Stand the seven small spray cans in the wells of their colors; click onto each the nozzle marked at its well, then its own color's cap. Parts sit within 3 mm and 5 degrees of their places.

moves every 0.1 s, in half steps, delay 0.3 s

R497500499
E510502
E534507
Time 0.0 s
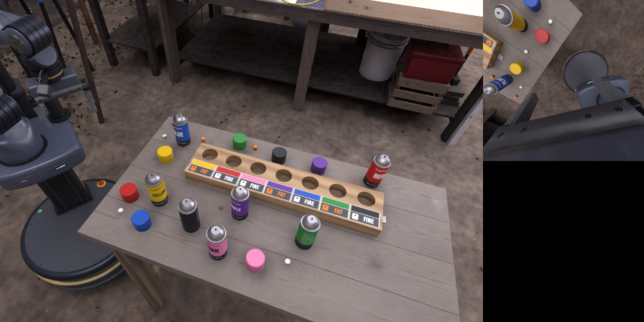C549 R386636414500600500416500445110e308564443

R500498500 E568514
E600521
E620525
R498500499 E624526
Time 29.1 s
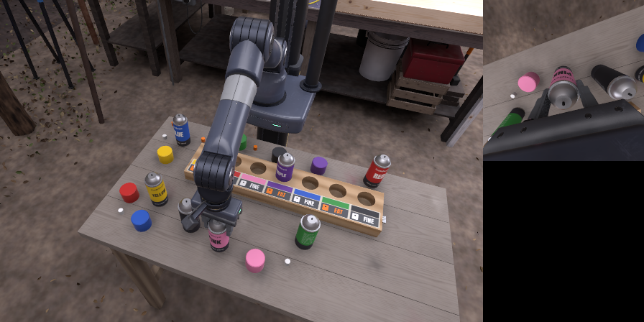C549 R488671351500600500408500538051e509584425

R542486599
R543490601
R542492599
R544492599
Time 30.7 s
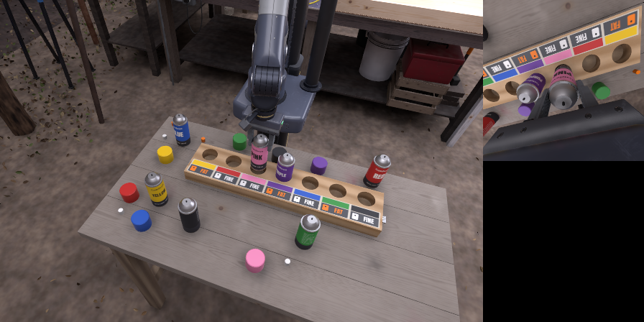C549 R518665416500600500408500538051e526546474

hold
hold
R498500501
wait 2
R500498500
hold
R498502501
R499512503
R499522503
R500528500
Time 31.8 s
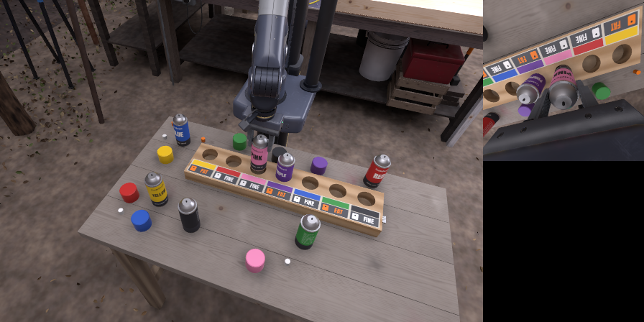C549 R518665415500600500408500538051e526546474

R500530500
R498532501
R499528503
R499522503
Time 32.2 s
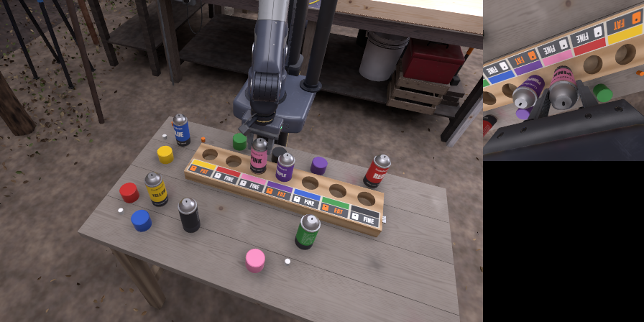C549 R518670415500600500408500539051e525548470

R501516502500500500519
R500508500
R498502501
hold
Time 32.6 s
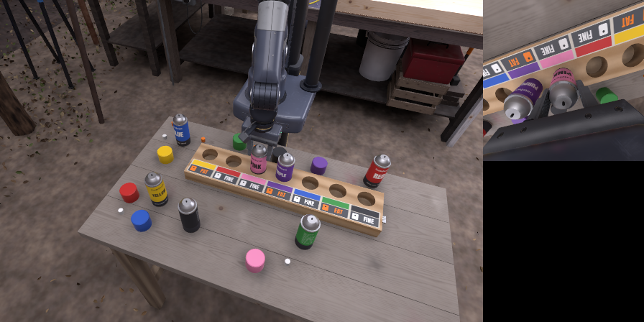C549 R518676416500600500408500538051e525550465

hold
hold
hold
hold
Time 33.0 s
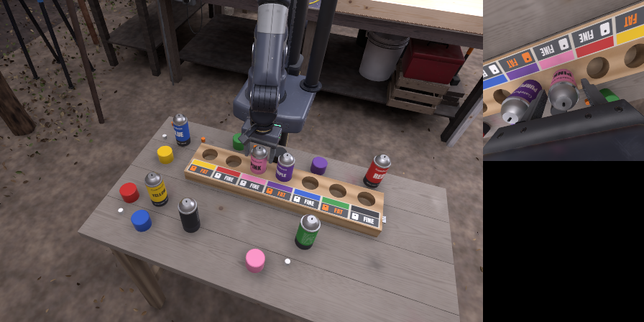C549 R518677415500600500408500539070e525550463

R501474502500500500505
R499448503
R495424498
R488410492
R471416475
R451434457
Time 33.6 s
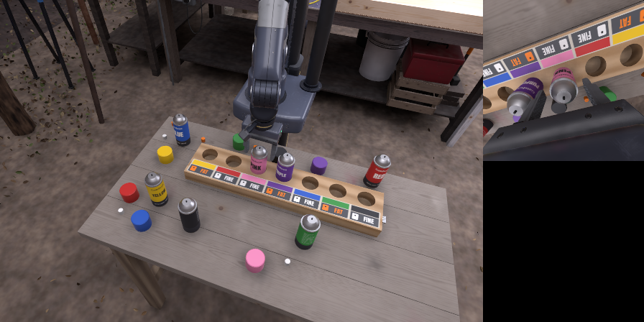C549 R518672415500600500408500538075e525548468

R436460442
R429482436
R426498433
R426508433
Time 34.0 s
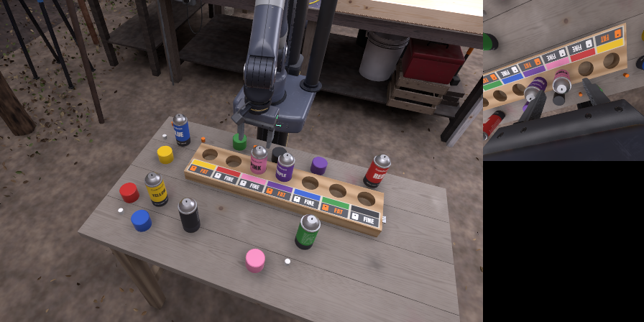C549 R512654410500600500408500538075e525546476

R426512433
R428514434
R427516432
R426518435
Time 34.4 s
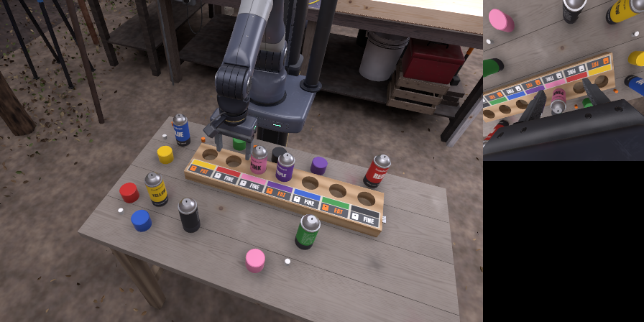C549 R496653395500600500408500538075e518551463

R427520437
R430522438
R442530448
R460536464
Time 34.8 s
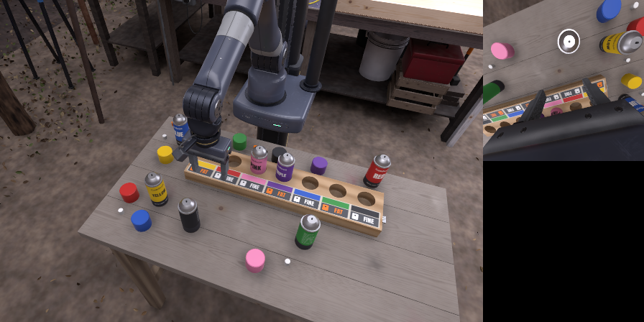C549 R479656380500600500408500538075e509560449

R479532480
R491524493
R497512499
hold
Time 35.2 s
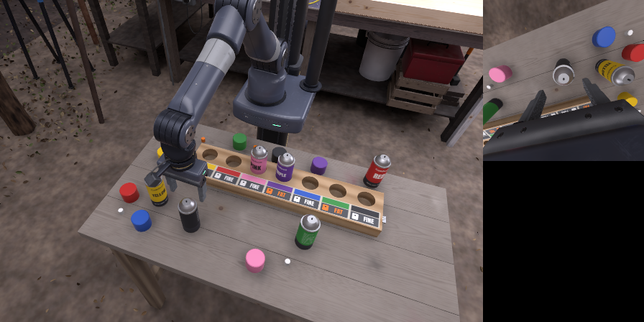C549 R467663369500600500408500538075e501572438

hold
hold
hold
R501498504
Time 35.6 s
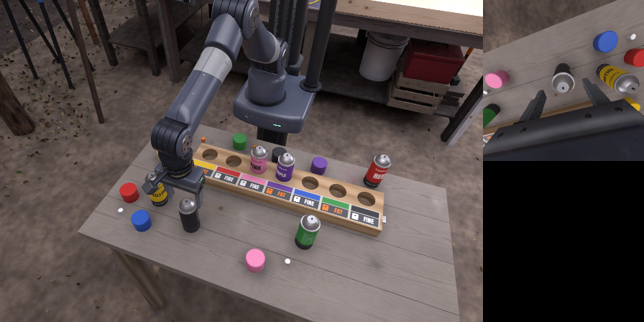C549 R465666368500600500408500538075e500574437

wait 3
R499500503
R501504504
R501508504
R501510502
